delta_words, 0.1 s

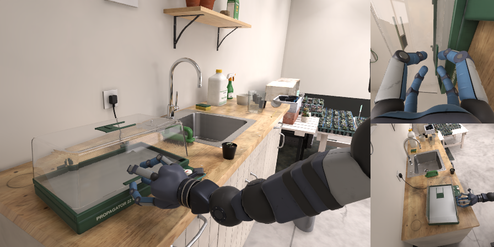R -107 299 536, -77 12 63, -38 70 -60, 36, tips 0 -25 147, 26 1 147, 1 26 147, -25 0 146. Base. Camera 388, 1 29 96, 100 -3 0

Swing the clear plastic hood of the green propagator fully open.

R left 6 up 30 away 5 tipnear 2 tipright 2 close 1t500500499i500499499m499499500r500500500 B500500500
